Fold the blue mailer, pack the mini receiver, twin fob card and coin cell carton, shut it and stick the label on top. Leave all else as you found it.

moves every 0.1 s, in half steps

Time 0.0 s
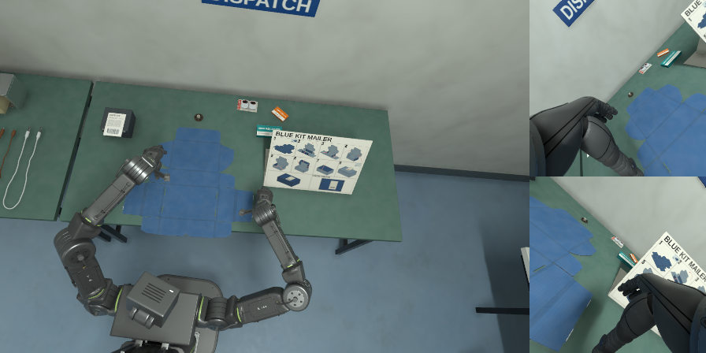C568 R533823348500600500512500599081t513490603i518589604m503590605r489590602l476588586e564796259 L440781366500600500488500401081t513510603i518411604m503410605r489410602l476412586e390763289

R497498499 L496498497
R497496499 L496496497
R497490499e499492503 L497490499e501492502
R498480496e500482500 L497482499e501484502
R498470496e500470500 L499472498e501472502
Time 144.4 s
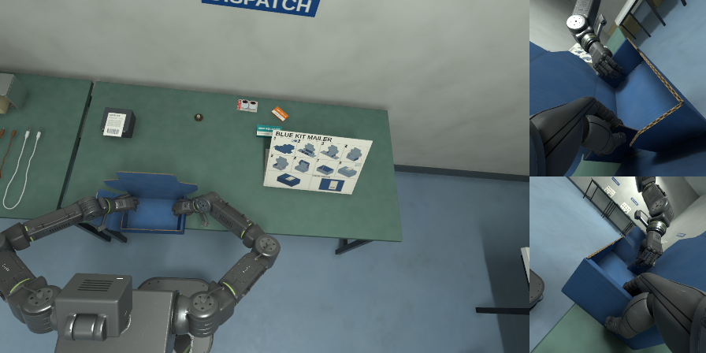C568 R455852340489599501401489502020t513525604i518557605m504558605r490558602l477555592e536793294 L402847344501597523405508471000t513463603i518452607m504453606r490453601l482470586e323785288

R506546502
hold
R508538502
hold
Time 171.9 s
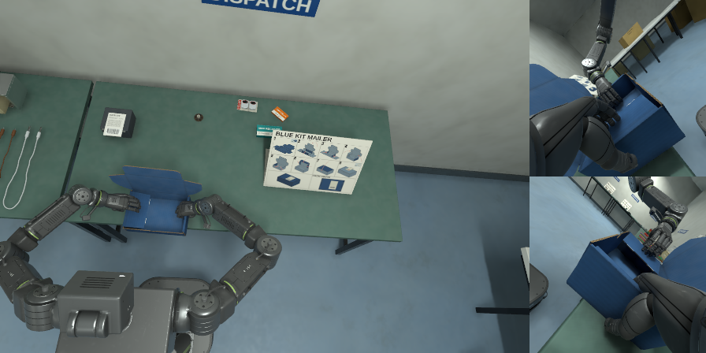C568 R458856339491600500400491503021t513523604i518556605m504557605r489557602l477559592e537793293 L402841339524597500403524501055t513494605i517427605m503426605r490426602l477425591e326797283

L500518502501506530500m501500501
L500514502501504522500
hold
hold
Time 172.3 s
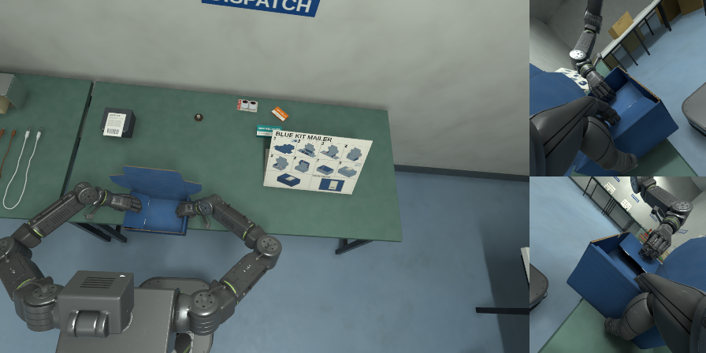C568 R458856338491600500400491503021t513523604i518556605m504557605r489557602l477559592e537793293 L402844340511599500401511503056t513494605i517427605m504425606r490426602l477425591e328796286

Rt500502501 Lm500502500
hold
Li500501500
Lm499503500
L500506500500500504500t500495500m499500500r500505500l500506500
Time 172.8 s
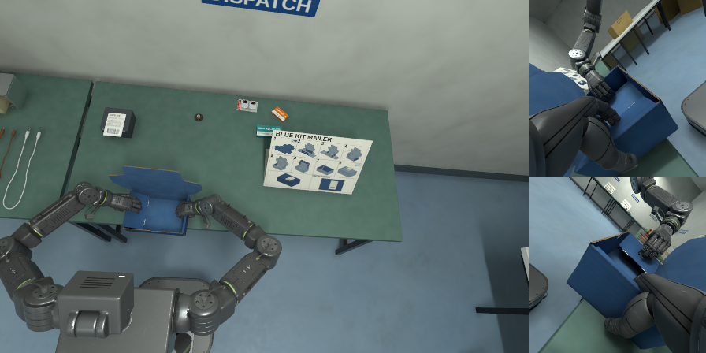C568 R458856338491600500400491503021t512523605i518556605m504557605r489557602l477559592e537793293 L402844340510599500401510503055t513494605i517427605m504426606r490426602l477425591e328796286

L502512502500500512500
L504518506501500520500r500505500l500505500
L506520508501500524500t500496500r500505500l500505500
Rt501501499 L506520508501500528500t500496500r500500501
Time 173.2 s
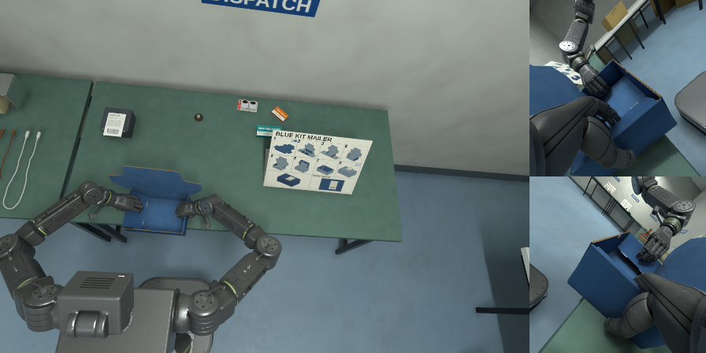C568 R458856338491600500400491503021t512523605i518556605m504557605r489557602l477559592e537793293 L403846340500600500400500503050t513489605i517427605m503426606r490432602l477433592e330796289

L506520508501500528500t500496500
L504518506t500496500l500505500
L500512504500500506500t500496500l500505500
L496506500500500492500l500505500
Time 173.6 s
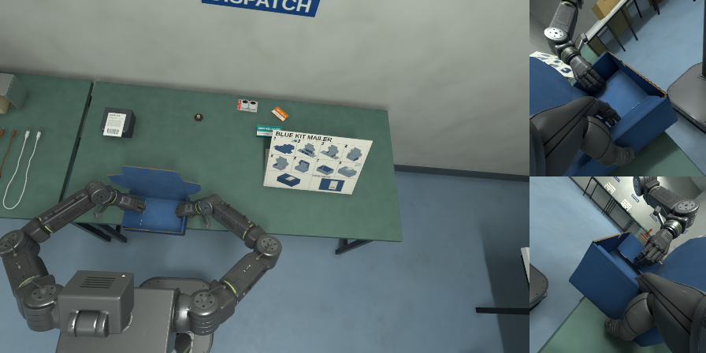C568 R458856338491600500400491503022t513522604i518556605m504557605r489557602l477559592e537793293 L403849341491600500400491504046t513485605i517427605m503426606r490430603l477438592e333796292

L494502500500500484500i500503500m500501499l500493500
L492502500500500482500t500494499i500505500m500502500
L492500500499500480500i500506500m500503500r500501499l500493500
L492500500499500480500t500494499l500499500
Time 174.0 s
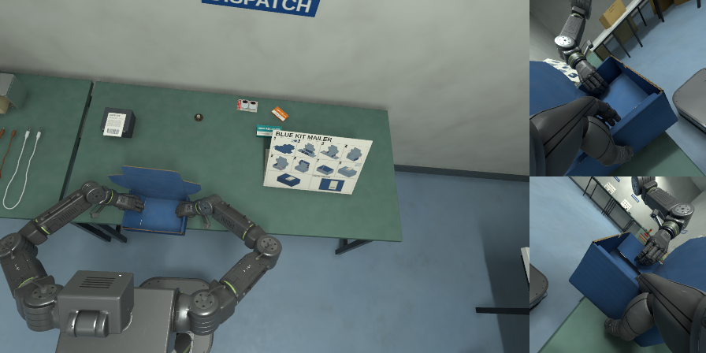C568 R458856338491600500400491503022t513522604i518556605m504557605r489557602l477559592e537793293 L402849341500600500400500504042t513483604i518429605m503427605r490430603l477431592e331797290

Rt501502501 L492500500499500480500i500506500m500503500r500502499
L492500500499500480500r500501500
L494500500497500480500t500495500i500506500m500503500l500501500
L494500500499500480500l500502500
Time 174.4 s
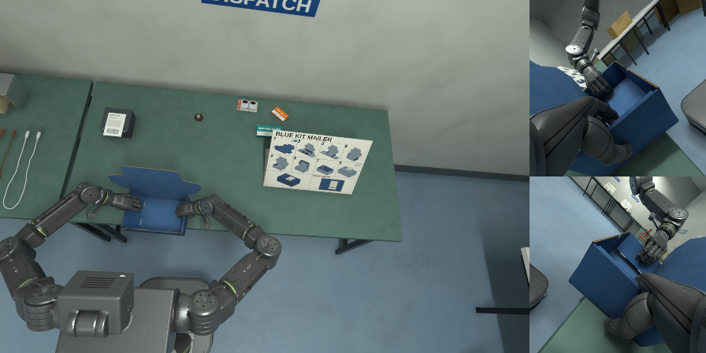C568 R458856338491600500400491503021t513523605i518556605m504557605r489557602l477559592e537793293 L402848341512599499401512504038t513481604i518431605m503429605r490431602l477432592e330798287

L494500500499500480500t500495499i500506499m500503499r500501500
L494502500500498484500t500493498i500507499m500503499l500502500
Lt501492498i500508499m500503499
Lt501492498m500503500r500501500
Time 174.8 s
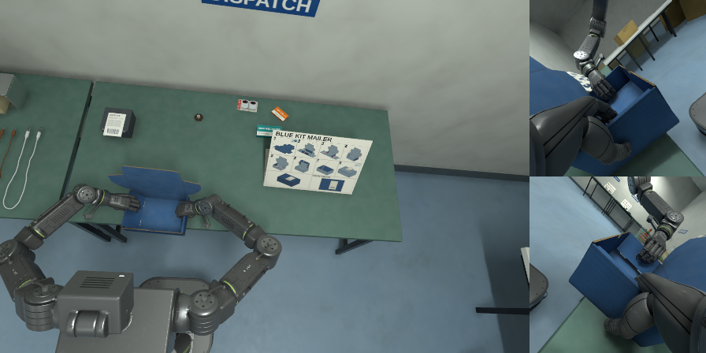C568 R458856338491600500400491503022t513522605i518556605m504557605r489557602l477559592e537793293 L401849341520598499402520503033t513478604i518433605m503432605r490432602l476434592e330799285

Rt500502500 L498500500t501491498i500508499r500502500
Lt501490498m500503500l500501500
Lt501489497i499508499m500503499
Lt501488497i499509499m500504499r500502500l500502500
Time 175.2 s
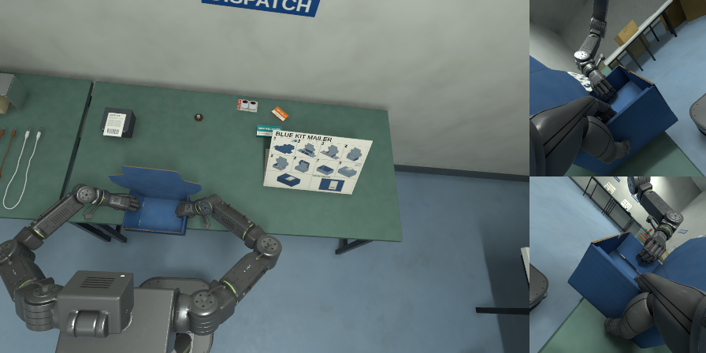C568 R458856338491600500400491503021t513523605i518556605m504557605r489557602l477559592e537793293 L401849341521598499402521503027t513475603i518436605m503434604r490433602l476435592e329799284

Lt501488497i499510499m500504500
Lt501489497i500510499m500504500r500502500l501502500
Lt501488497i500510499m500504500r500502500l501502500
Lt501487496i500510498m500504499r500502500l500503500
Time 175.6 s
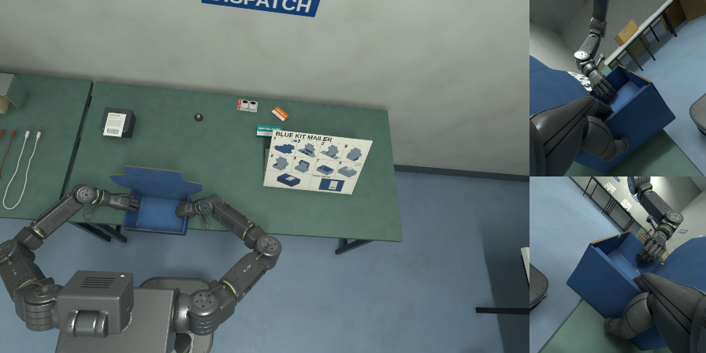C568 R458856338491600500400491503022t513522605i518556605m504557605r489557602l477559592e537793293 L401849341521598499402521503020t513471603i517440605m503438604r490435602l477437592e329799284

Lt501487496i500510498r500502500
Rt501502499 Lt501486495i500510497m500503499r500502500l500503500
Lr500502500
Lr500502500
Rt500501500i500501500m500501500r500498500l500498500 Lr500502500
Rt500505499i500499500m499500500r500496500l500495500 Lr500502500
Rt501510498i500496499m500498499 Lt502482493i499512497m500504499r500503500
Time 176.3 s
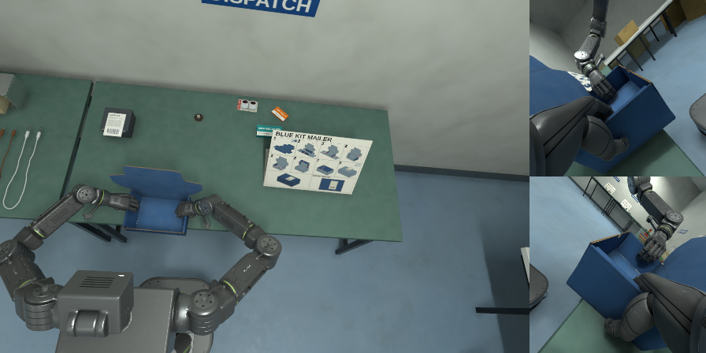C568 R458856338491600500400491503022t513522604i518556605m504557605r489555602l477557592e537793293 L401849341521598499402521503018t513471603i518441605m503439604r490439602l477440592e329799284

Rt501512497i500495499 L502500500500502496500t503477490i499515496m500505499r500503499l500502500
Rm500498500 L500500500500502492500t503476490i499516496m501506499r500504499
Rt501511498 L500500498500502488500t503475488i500516495
L500498498500500488500t503473487i500517494m500506498l500502500
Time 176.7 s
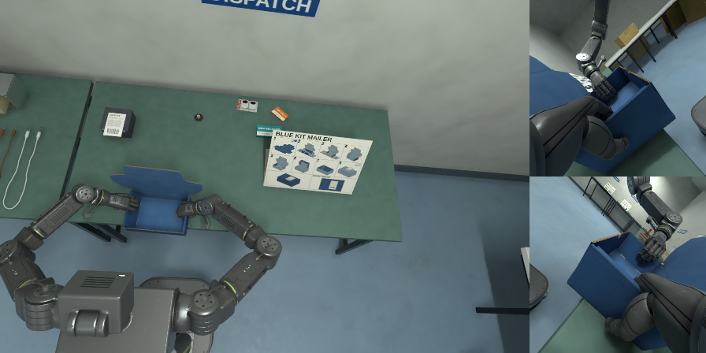C568 R458856338491600500400491503018t513524603i518553604m503555604r489553602l477554592e537793293 L401849342523597499403523504016t513470603i517442605m504441604r490441602l477441592e330800284

Rr500499500
Rt501510498 Lt504472486i500517494m500506498r500503499
Rt501508498i500501500 L502500500500500496500t504471485l501502499
Rt501506499i500502501 Li499518494
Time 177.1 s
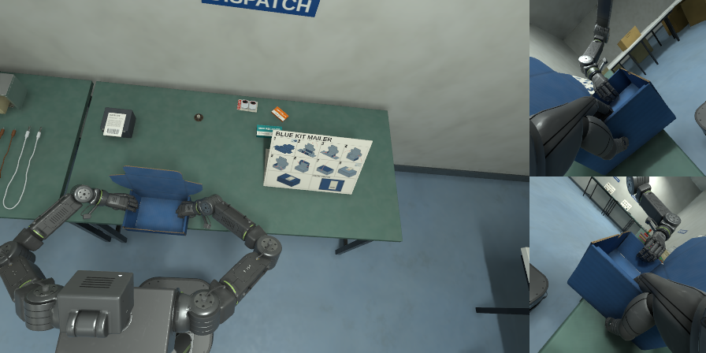C568 R458856338491600500400491503017t513524604i518552604m503555604r489552602l477554592e537793292 L401848342527596499404527504016t513470603i518443605m503441604r490441602l477442592e329800283

Rt501505500i500503501m500501501
Rt500504500
hold
Rt500503500i500502501
Rt500502500m500502500
Rt500501500i500502500
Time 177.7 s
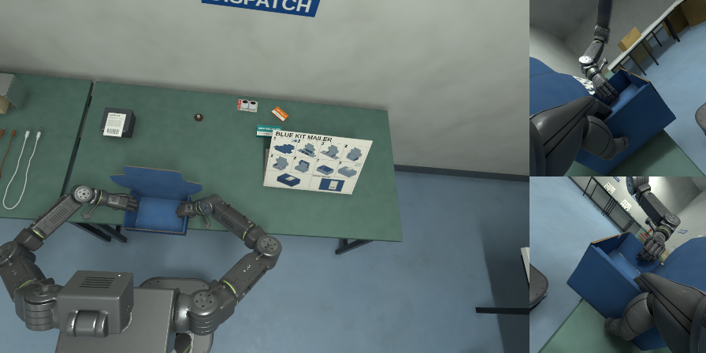C568 R458856338491600500400491503019t513523604i518553605m503555605r489552602l477554592e537793293 L401849342527596499404527504015t513470603i517443605m503441604r490441602l477442591e330800283

Ri500503500
Rt500501500
R498496496t500501500r500501500
R498468496t500499501i500502501m500501501r500503500l500503500
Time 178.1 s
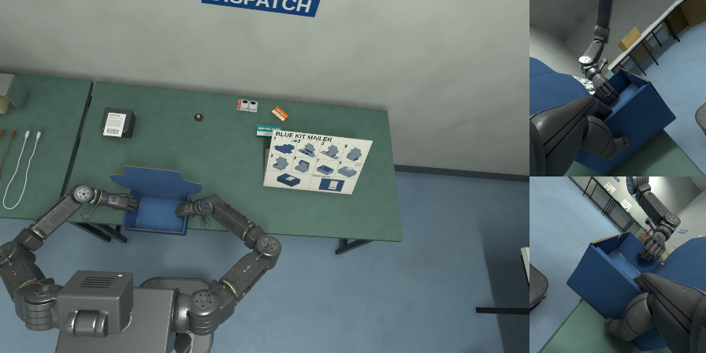C568 R457856338491600500400491503021t512522604i518556605m503556605r489552602l477554592e537793293 L401849342527596499404527504015t513470603i517443605m503441604r490441602l477441591e330800283

R498438498t500498501i500503501m500502501r500506500l500506500
R500412498t501499500m500502500r500507500l500507500e520460505
R500404496e520456507
R498402496t501503499m500501500e516456510 Li500519493m500506498r500503500l499501500
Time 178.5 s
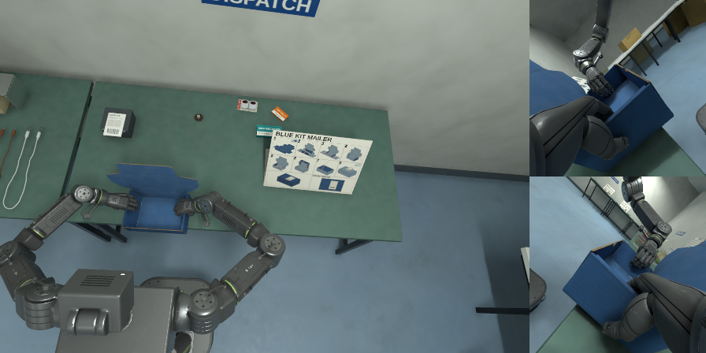C568 R457845338490600500401490503028t512518605i518559606m503558605r489559602l477560592e540788293 L401848342528596499404528504015t513470603i517442605m503441604r490441601l477443591e329800283

R480418497500504500500t501499499i500504499m500504500r500504500l500504500
R446442491500508496500t501492499i500509499m500510500r500509500l500509500
R414474486498514494500t500489499i500510500m500511500r500510500l501508500
R396500485498516492500t500492499
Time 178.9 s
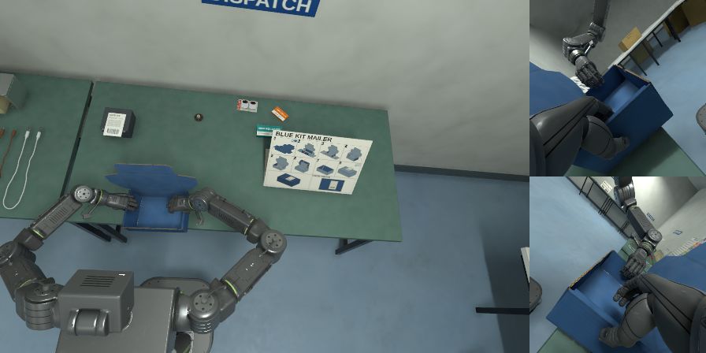C568 R451834338492600500401492507050t513504604i518566605m503567605r489567602l477568592e539784297 L401849342528596499404528504015t514471604i517443605m503442604r490442602l476443591e329800283

R394526485500518492500t500502500m500503500l500504500
R398554487500518494500t499511500 Lt505466481i500513495r500503499l501500500
R406576489500518494500t498522501i500501500 L514502496t503478493i500504499m500499500r500501500
R408592491500516496500t496529501 L524506495t503491499i500492503m500498501r500499500l499500500
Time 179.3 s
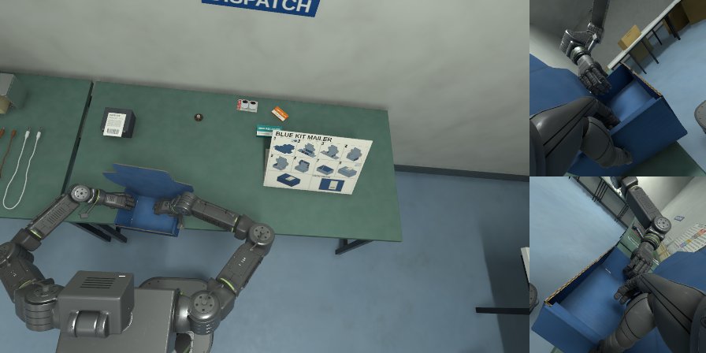C568 R439840335499600500402499517071t517486602i518569605m503570605r489570602l477572592e529788303 L398847342526597500403526503030t506494605i517456601m503447602r490445601l477443591e329799283

R420588496500514496500t495533500 L530514495498502504500i500489504m500497501r500497501l499499500
R498500502500500500500t494527502i500511500m500511500r500511500l500508498 L498502502500500500500t510479503i501493503m500496503r500491501l500491501
Rt494526502 Li500505499m500501501r500498501l501497501
Rt494524501r500509500 Lt509462501i500515495m500506499r500506500l501505500
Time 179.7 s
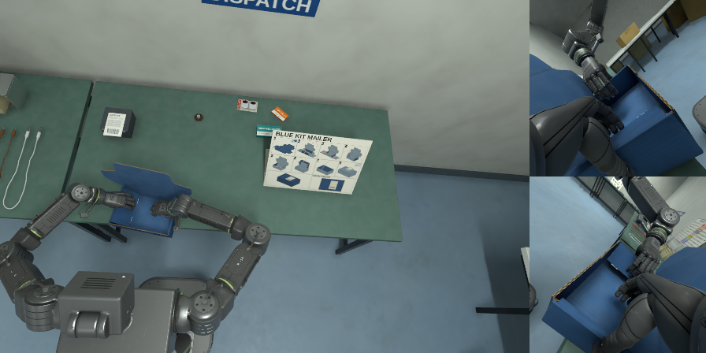C568 R437843335500600499402500519070t514495604i518578606m503578605r489578602l477579590e527790303 L398847343524597501403524503049t505506603i517446605m503443605r490439602l476437592e328799283

Rt495521501l500503499 Lt508455498i499518493m500509497l500509500
R490504498t496521500i500501500 Lt508454497i500511495m500506497
Rm500501500 Li500507497m500503499r500504500l500504500
Lt509459496i500503499
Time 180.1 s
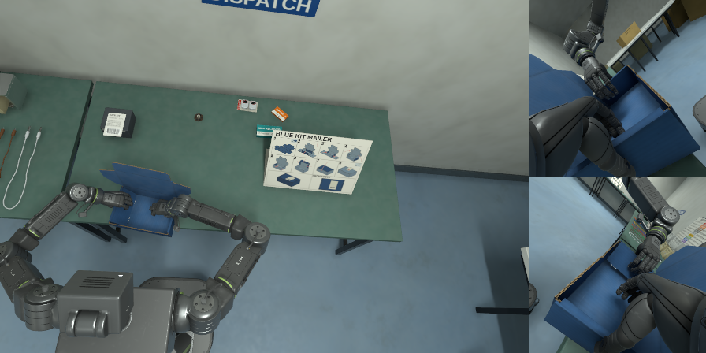C568 R437843335501600499402501520073t512495604i518581605m503581605r489581602l477581589e527790303 L396847343524597501403524503034t505502604i517460600m503452602r490448602l477446592e328798283

Rt497523501
Lt508462497i500502499
Rt497524501 Lt508464498i500501500m500499501
R492504500t499512502i500496500m500495500r500495500l500496502 L512502496498502498500t508470500i500499501m500498501
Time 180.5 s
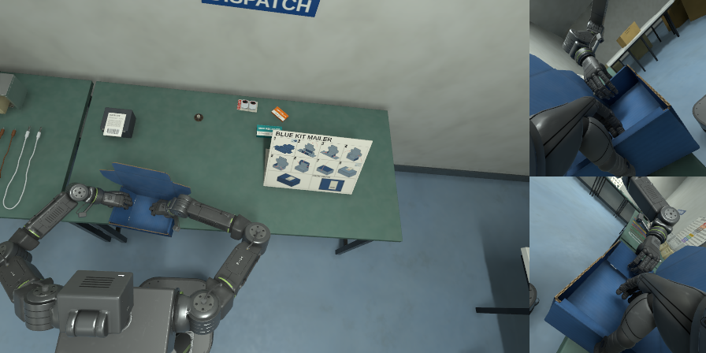C568 R437843335501600499402501520075t512494604i518581606m503581605r489581602l477581589e527790303 L396847343524597501403524503033t505502604i517460601m503451603r490450602l477448592e328798283

R494506500500498502500t500506501 L508504496498504502500t508474500i500497501m500497501
R498506500t501505501i500496500m500495500r500495500l500496502 L504504498498508508500t507477501i500496501m500497501
R504508500t500505501i500496500m500495500r500495500l500496501 L500504500500508512500t507479501
R508508500i500496500m500495500r500495500l500495501 L498504500500510516500t506483501m500498500
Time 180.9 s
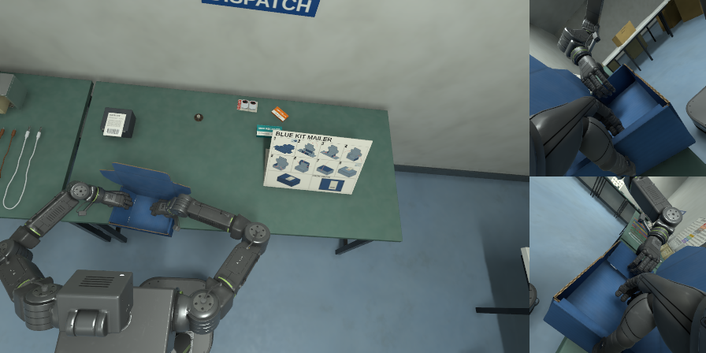C568 R437843335500600499402501519071t513492603i518575606m503574605r489574602l477575592e527790303 L395847344519598500402519506034t507499605i517456602m503448604r490450602l477448592e328798284

R510508500i500496500m500495500r500495500l500495500 L496504502500508516500t505486501
R512508500i500496500m500495500r500495500l500498499 L494504502498508516500t503487500i500502500m500501500
R512508500i500496500m500495500r500495500 L492504502500508516500t502490500m500501500r500501500l500501500
R512506500i500496500m500495500r500495500 L490502502500510518500t501491500i500505499r500502500l500502500
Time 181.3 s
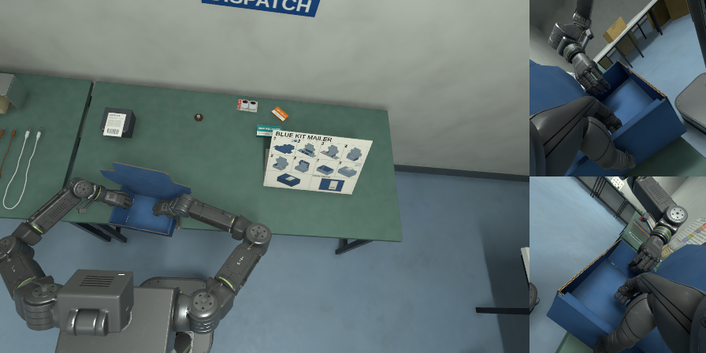C568 R439845336500600499402500519062t513495604i518570605m503568605r489568602l477570592e528790302 L394848344510600499401510511028t510492605i517455603m503448603r490450602l477448592e329797287

R512504498i500495500m500495500r500495500l500498499 L490502502500510518500t500486498i500513498m500509500r500507500l500507500
R512504498i500495500m500495500r500495500l500495500 L490502502500508516500t500490498i500510499m500508500r500510500l500510500
R512504498i500495500m500495500r500495500l500494500 Lt500495499i500507500m500507501r500510500l500510500
R512502498502498500500i500495500m500495500r500495500l500494500 Lt499494499i499506498m500504500
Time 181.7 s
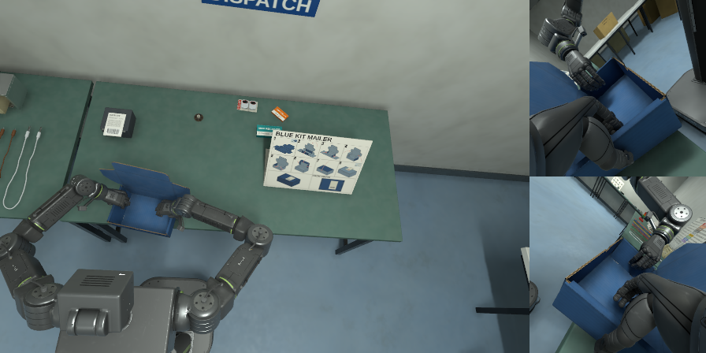C568 R440845336500600499402500519055t512496604i518565606m503563605r489563602l477566592e529790301 L392849345502600499401503514019t510489604i518460604m503456604r490458603l476457592e330796289

R512502498i500495500m500495500r500495500l500494500 Lt499491499i498509497m500503500r500501499
R510502500i500494500m500495500r500495500l500495500 L500500498t498489499r500502499
R510504500i500494500m500495500r500495500l500495500 Li499509496
R510504500i500494500m500495500r500495500l500495500 Lt499488499i500510496
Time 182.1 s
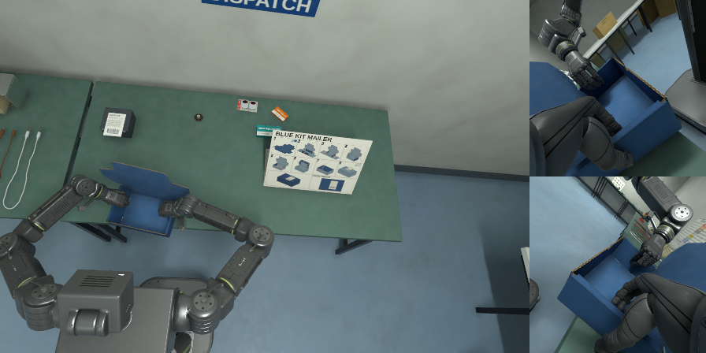C568 R442846336500600500402500518048t512497604i518558606m503556605r489556602l477559591e531790301 L392848345502600499401502515018t508491604i516462604m503459604r489460603l477460592e330796289

R512504500i500494500m500495500r500495500l500495500 Lt500489499i501509496
R512502500i500494500m500495500r500495500l500495500 Lt499487499m500501500r501502499
R512502498i500494500m500495500r500495500l500495500 Lt498485498
R510502498i500494500m500495500r500495500l500495500 Li501509496
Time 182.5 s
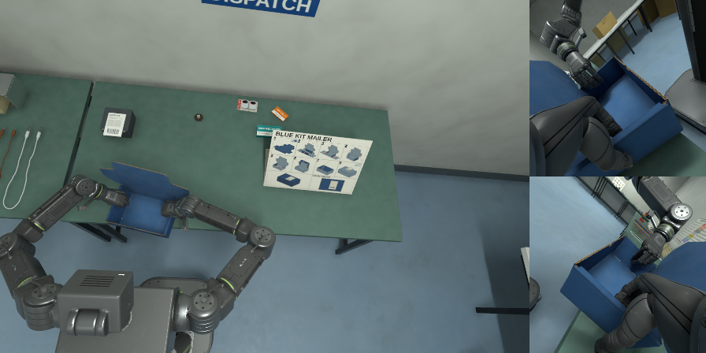C568 R444846336500600500402500518041t512497604i518550606m503550605r489550602l477552592e532790300 L392849345502600499401502515017t507491604i515463603m503459604r490460602l477460592e330796289

R510502500i500494500m500495500r500495500l500495500 Lt500487499i501508497r500501500
R510502500i500494500m500495500r500495500l500495500 Lt500486498i501508496
Rt500501501i500496500m500499500r500494500l500495500 Lt500484498i500509495
R508502504500498500500t500506501i500496498m500499499r501498499l500495500 L502500500t499483498i499506497m500501499r500502499
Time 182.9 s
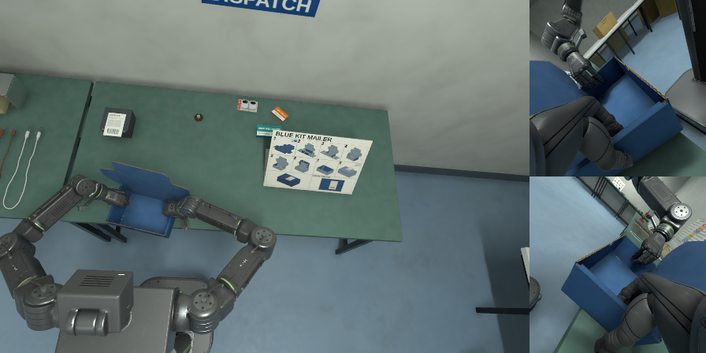C568 R445847336500600500402500518038t512497605i518547607m503547606r489546603l476546592e532790299 L392848345502600499401502515017t507490604i517462604m503459604r489460603l477460592e330796289

R514502516500496500500t500512501i499494497m500498498r501496499 L508500506500496502500
R523502529500492500500t501517501i499492496m500496498r501496498 L516500514500494502500t499485498i498510495r501503498
R531500543500490500500t501513500r500497499l501499500 L525500521500490500500i496508496
R535500551500488500500t501510499i499491497m500496499r500497499l501499500 L527500527500488500500
